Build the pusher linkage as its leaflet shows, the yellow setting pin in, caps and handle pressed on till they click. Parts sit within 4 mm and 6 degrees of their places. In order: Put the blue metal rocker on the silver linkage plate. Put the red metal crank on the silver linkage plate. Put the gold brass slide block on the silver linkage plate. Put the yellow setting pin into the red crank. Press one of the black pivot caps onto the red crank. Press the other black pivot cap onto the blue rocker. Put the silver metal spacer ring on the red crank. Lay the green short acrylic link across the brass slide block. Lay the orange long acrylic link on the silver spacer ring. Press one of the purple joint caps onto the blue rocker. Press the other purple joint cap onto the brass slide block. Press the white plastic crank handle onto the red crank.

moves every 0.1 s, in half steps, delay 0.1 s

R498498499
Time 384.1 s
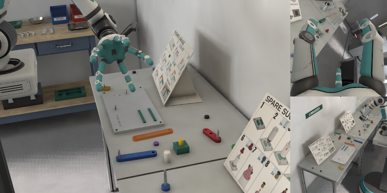C525 R474597503526529408403508476158t500410647i585472647m553573647r447573647l415472647e395499557

B502504500
B506513500
B511525500
B516537500
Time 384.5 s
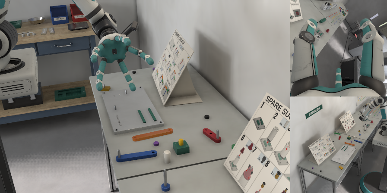C525 R474597507526529408403508476158t500410647i585472647m553573647r447573647l415472647e396499562

B521547500
B524554499
B526557499
B526556500
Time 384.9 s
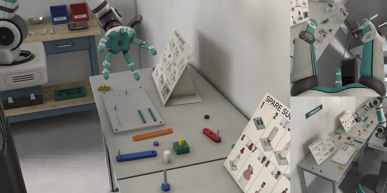C525 R478597533525529408403507476158t500410647i585472647m553573647r447573647l415472647e399499586

B524553500
B521547500
B517539500
R497500492 B512528500
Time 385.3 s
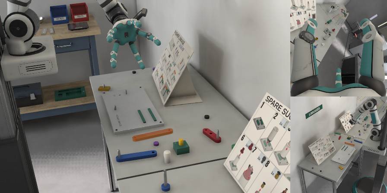C525 R482597555525529408403507476158t500410647i585472647m553573647r447573647l415472647e402499608

B507515500
hold
R498500493
hold
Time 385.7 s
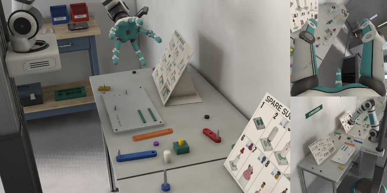C525 R482597558525529408403507476158t500410647i585472647m553573647r447573647l415472647e403499612

hold
hold
hold
hold
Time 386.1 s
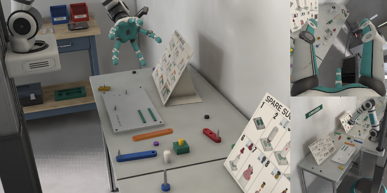C525 R482597559525529408403507476158t500410647i585472647m553573647r447573647l415472647e403499612

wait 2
Ri505499498l495499498
Ri513496493l487496493
Ri519494489l481494489
Ri518494489l482494489
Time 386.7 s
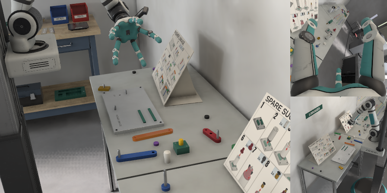C525 R482597559525529408403507476158t500410647i593470643m553573647r447573647l407470643e403499612

Ri513496491l487496491
Ri510497492l490497492
hold
Ri504499496l496499496
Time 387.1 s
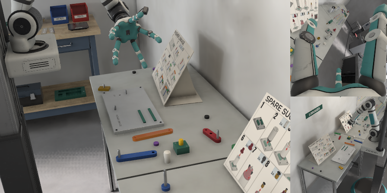C525 R482597559525529408403507476158t500410647i609465632m553573647r447573647l391465632e403499612

R498502499502502501500t500502500i502499498m499499500r501499500l498499498
R498516496509508502500t500505500m497496500r503496500
R495534493517516505500t500508500m495493500r505493500
R495542490522522506500t500510500m494492500r506492500
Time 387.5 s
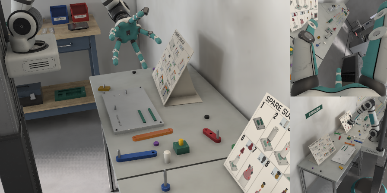C525 R482600558521533408402507480157t500414647i613463629m551570647r449570647l387463629e406500612

R495544488524524506500t500510500m494492500r506492500
R495544488526522504500t500508500m494492500r506492500
R495544488524522503500t500506500m494491500r506491500
R494544489523524501500t500505500m494491500r506491500
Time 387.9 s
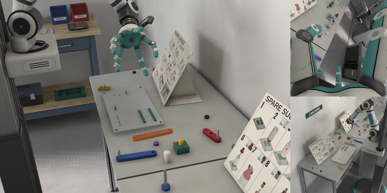C525 R481610556505549413400505498132t500426647i613463629m543560647r457560647l387463629e412502610

R492546488524524500500t500506500m494491500r506491500
R495546488524522500500t500507500m494491500r506491500
R493546486524524500500t500507500m493491500r507491500
R492546488524524497500t500508500m493491500r507491500
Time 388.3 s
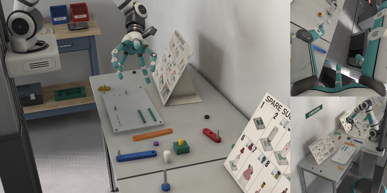C525 R480620554490563423401503516109t500434647i613463629m536549647r464549647l387463629e418506607

R492544488524524494500t500508500m493491500r507491500
R492544488524524494500t500508500m493491500r507491500
R493546486521524494500t500508500m493490500r507490500
R493548486519524493500t500509500m493490500r507490500
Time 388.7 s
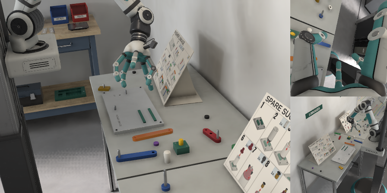C525 R478631552479576438406502534085t500443647i613463629m528538647r472538647l387463629e423509602

R492548488521526492500t500510500m493490500r507490500
R492546488522526490500t500511500m493491500r507491500
R492546488519524490500t500511499m496495499r504495499
R491546486518524489500t500511499m497495499r503495499
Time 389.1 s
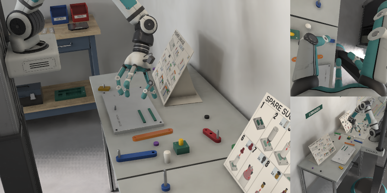C525 R477642550474585455414501552058t500456647i613463629m520527647r480527647l387463629e427513595

R492546488516526488500t500511500
R491548489516526488500t500505500m500499500r500499500
R491548489516526488500t500506498i499500501m495494498r505494498l501500501
R492546488515528486500t500501500i500500499m499500500r501500500l500500499
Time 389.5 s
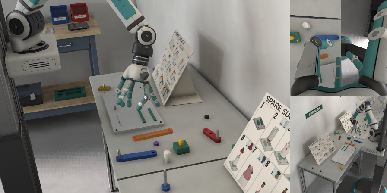C525 R475653548474592471426500567046t500467647i613463629m518524646r482524646l387463629e430518588

R492546488513528485500t500504501
R489546488513526485500t500507498i499500501m497496498r503495498l501500501
R488548489510526485500t500500501i502499498m501501501r499501501l498499498
R491548489509528484500t500501500i503499497m501500501r500500501l497499497
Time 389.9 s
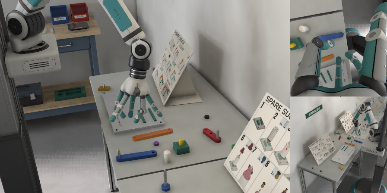C525 R474663546479597485441500581036t500473645i610464632m515521645r485521645l390464632e432522581

R492548491509528484500t500498501i503499497m502503501r498503501
R491546489509528484500i503499497l497499497
R488546489508530485500m501501500
R489546491505530486500
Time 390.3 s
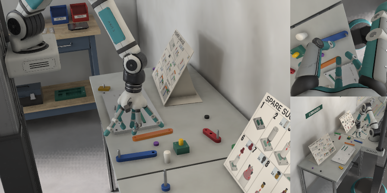C525 R473674544488599495460499592041t500471646i611464631m517523646r483523646l389464631e433527574

R489546491503528484500
R489546491503528484500
R491540492503526487500
R493524496501516493500
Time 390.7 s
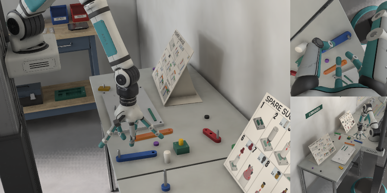C525 R472684542498600500480500598042t500471646i611464630m517523646r483523646l389464630e434532568

hold
hold
hold
hold
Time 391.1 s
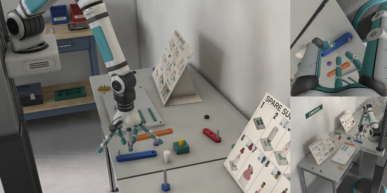C525 R471686541500600500485500599042t500471646i611464630m517523646r483523646l389464630e434533568

hold
hold
R497496503
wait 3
R500516503
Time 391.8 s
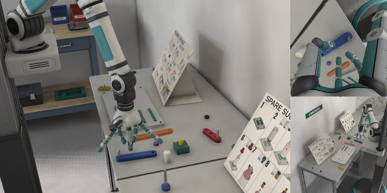C525 R471686542500600500485500599042t500471646i611464630m517523646r483523646l389464630e434533568

R503534503500498500500
R502546501
R500548500t500501500i501500499m499499500r500499500l499500499
R499540502t500505500m497497500r503497500
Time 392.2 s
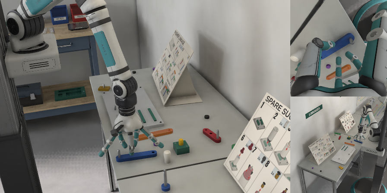C525 R472694542499600500484500599042t500471646i611464630m517523646r483523646l389464630e438540566

R497526503t500508500m495494500r505494500
R499512502t500510500m494492500r506492500
Rt500503499m498498499r501498499
R497498500t500506496i499500500m497495497r503496497l501500500
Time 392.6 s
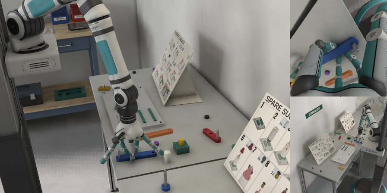C525 R472699542500600500484500599029t500478647i610464632m513519647r487518647l390464632e439543565

Rt500511493i497501503m495491494r505492494l503501503
Rt500512493i495502505m495491494r506491494l506502505
Rt500513493i495502504m494490494r506490495l505502504
Ri495502504l505502504
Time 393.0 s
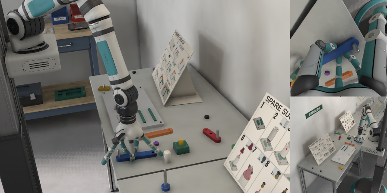C525 R472699542500600500484500599027t500479645i605466636m512518645r488518645l395466636e439543565

Ri496501503r505491496l505502503
Rm495490495l504501503
R497496500
Rm496490495r504490495l504501502
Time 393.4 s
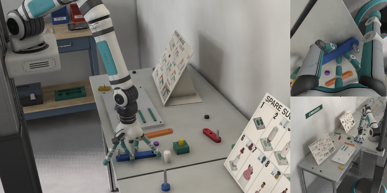C525 R472699542500600500484500599026t500479645i601467640m512518645r489518645l400468640e439543565

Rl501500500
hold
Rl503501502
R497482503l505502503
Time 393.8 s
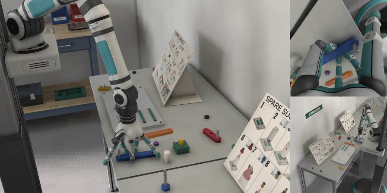C525 R472699542500600500484500599026t500479645i600467640m512518645r489518645l402468640e439543565

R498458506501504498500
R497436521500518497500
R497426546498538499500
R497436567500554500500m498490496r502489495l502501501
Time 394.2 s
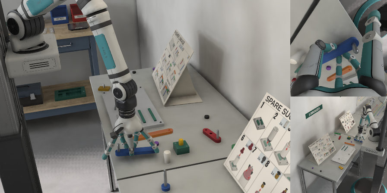C525 R472690545501600500493500600025t500479645i600467640m510517645r490517645l407470644e435533570

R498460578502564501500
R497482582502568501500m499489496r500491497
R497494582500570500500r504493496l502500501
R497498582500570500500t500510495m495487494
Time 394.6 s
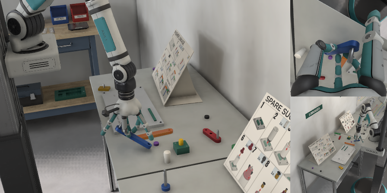C525 R471683561500600500540500592020t500481644i600467640m514518646r491508641l408470644e436526581

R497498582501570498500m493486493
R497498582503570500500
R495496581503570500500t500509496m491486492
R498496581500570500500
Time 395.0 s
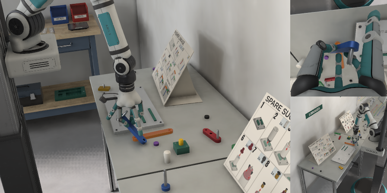C525 R471683579500600500580500560019t500482644i600467640m515518647r494508640l410470645e438524591

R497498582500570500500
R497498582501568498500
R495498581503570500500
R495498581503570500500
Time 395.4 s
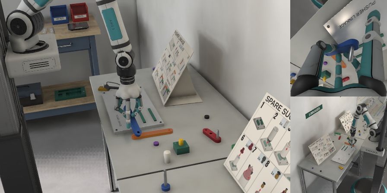C525 R471683597500600499599500513018t500481645i600467640m513518647r494508640l410470645e439523603

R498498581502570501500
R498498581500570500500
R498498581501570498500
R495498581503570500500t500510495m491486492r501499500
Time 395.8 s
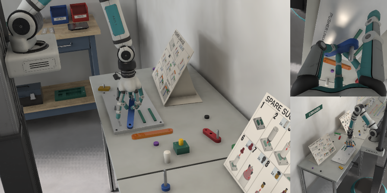C525 R471683614500600499592500462018t500481645i600467640m513518647r494508640l410470645e439523615

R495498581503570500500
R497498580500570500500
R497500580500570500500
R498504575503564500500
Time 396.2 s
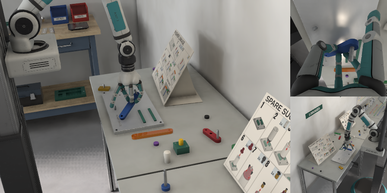C525 R470683632500600499561499421017t500481645i600467640m512519646r495507640l410470645e438524627

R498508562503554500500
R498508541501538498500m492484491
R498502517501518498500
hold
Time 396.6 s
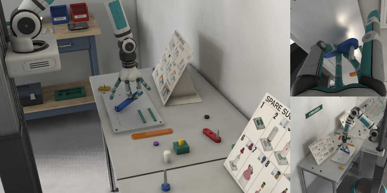C525 R470685644500600499531499405017t500481645i600467640m512518646r495507640l410470645e438526633

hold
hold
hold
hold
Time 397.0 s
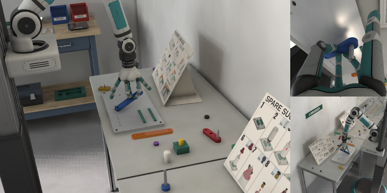C525 R470685644500600500530500405017t500481645i600467640m512518646r495507640l410470645e438526633

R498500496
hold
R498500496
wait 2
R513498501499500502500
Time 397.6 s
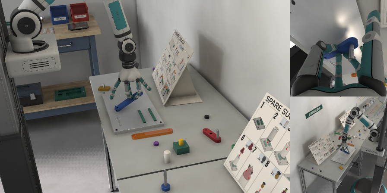C525 R470685644500600500530500405017t500481645i600467640m512518646r495507640l410470645e438526633

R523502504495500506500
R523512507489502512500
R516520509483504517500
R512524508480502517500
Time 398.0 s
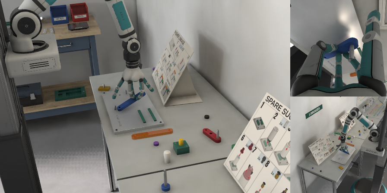C525 R473687645494600494530496405017t500481645i600467640m511518646r495507640l410470645e442532636

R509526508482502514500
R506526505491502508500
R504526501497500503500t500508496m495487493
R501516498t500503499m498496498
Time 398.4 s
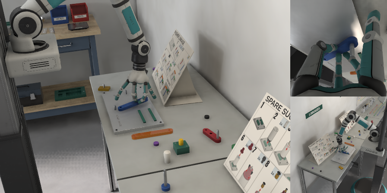C525 R475693647485597484529489405017t500481645i600467640m511518646r495507640l410470645e446540640

Rt500499500m502502502
Rm503503502r499501500
Rt500500499m503503502
Rm503502501r498502501
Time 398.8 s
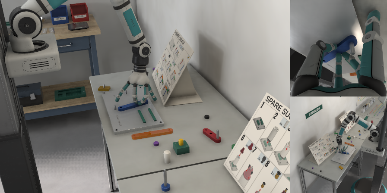C525 R475694647485597484529489405019t500479646i600467640m511519646r495507640l410470645e446541640

Rt500498499m503503500r497504501
Rt500493500i504499497m505505500r492511504l493498496
Rt500488500i506498496m506506500r486519506l487496492
Rt500491501r484522508l487496492
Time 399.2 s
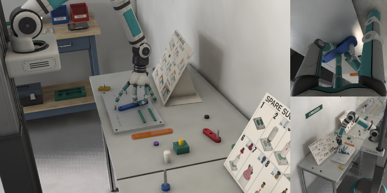C525 R476694647485597484529489405033t500472645i603467638m516524646r490514640l404469642e446541640

Rt500496501i505499496r484521507l487496491
Ri508498493m501501500r488516505l489497491
Ri507498494r499502501
Ri505498495r504494499l495498495
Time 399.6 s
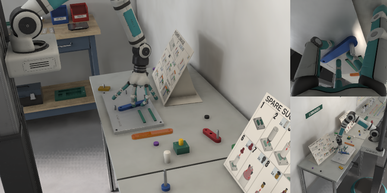C525 R476695647485597484529489405055t500468646i610465632m518526646r475534648l390465632e446541640

Rr506492499
hold
R498496499t500501500m500499500r501499500
R497486497503496497500t500503500m499497500r502498500
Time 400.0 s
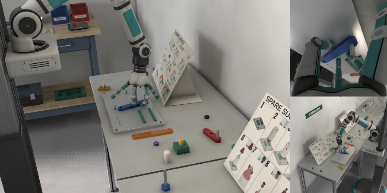C525 R475694647485597484529489405048t500468646i612464629m518526646r481527647l388463629e446540640

R494476495507492492500t500501500m500499500
R491476489512488489500t500506498i498501502m497495498r504495498l502501502
R488482487518484486500t500501500i501500500m499499500r501498500l499500500
R485488487520482486500t500503499i500500501m498498499r502497499l500500501
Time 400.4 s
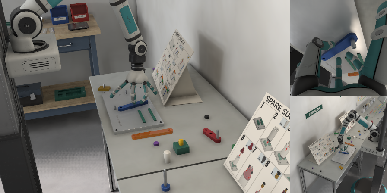C525 R474690646493599491537494407040t500473645i612464630m516523645r483523646l388464630e443534637

R486492488520482486500t500507497i496501504m496495498r504495498l505502504
R491494492t500499501i499500500m501501501r500500501l500501500
R497496495503496497500i501500499l498499498
Rl493498494
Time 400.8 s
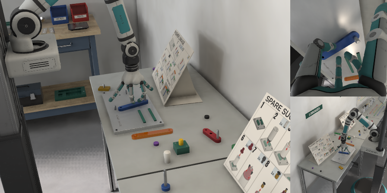C525 R473689644500600500545500410038t500473646i609464632m516522646r484522646l391465633e442530634

Rl496498496
R498502499t500499500i504499496
R497514497501498498500
R498526499t500502500i502499498m499499500r501498500
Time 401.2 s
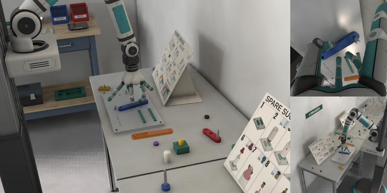C525 R473691644500600500545500411042t500471647i611464631m517524647r483523647l388463629e442531634

R498528499500498500500t500506500i502499498m497496500r503495500
R498522499t500509500m495493500
R498510499t500505500m494492500r504495500
Rt500505500m497496500r504495500
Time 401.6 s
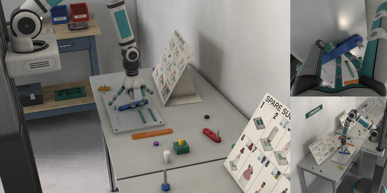C525 R473695645500600500546500411030t500478647i611464631m514519647r486519647l387463629e445535635

Rt500503498m499498498r502497498
R497502497t500510495i499500501m496494496r504494496l503501503
Rt500515492i496501504m493490493r507490493l506502505
Rt500516491i493502506m493489493r507488493l506502505
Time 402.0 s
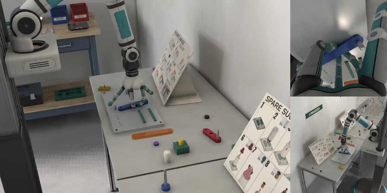C525 R473696645500600500546500411028t500479646i610464632m512518646r488518646l390464631e445535635

R500496497t500515492i493502506l506502505
R500482497500506500500i494502505m494489494l506502505
R497466497501512498500i495502504m495489495r506488494l506502505
R488450495501516498500i496501503l506502504
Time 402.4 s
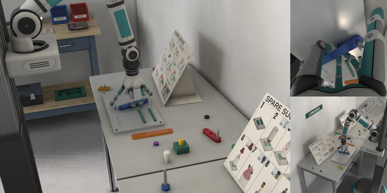C525 R472693644500600500542500409027t500479646i603467638m512518646r488518646l397466638e443533634

R481446494500518500500i497501502r505488494l505502504
R473462492499516502500
R471484491499512502500m495488494l504501502
R480496493500506500500i498501501m496488494l499500500
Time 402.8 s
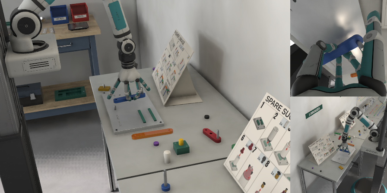C525 R468685643500600500532499405027t500479646i599468640m512518646r488518646l402468641e438525633

hold
Ri497501502r505487494
Ri496501502l497499498
R500500497
R500514500
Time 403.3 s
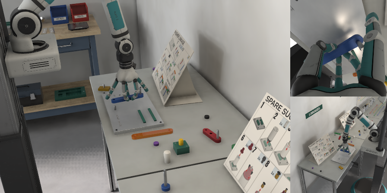C525 R467685643500600500531500405027t500479646i595469643m512518646r488518646l402468641e438525633

R500530500i498501501m496488494r504487493
R500532500i497501501
R500526497
R497526497i497501501m497488494
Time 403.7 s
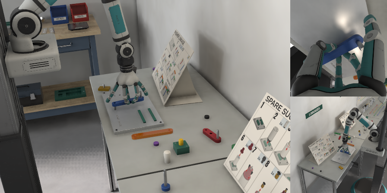C525 R467691643500600500531500405026t500479646i592470644m512518646r488517646l401468641e442531634

R497528497
R500518497
hold
Rm493490494r507489494
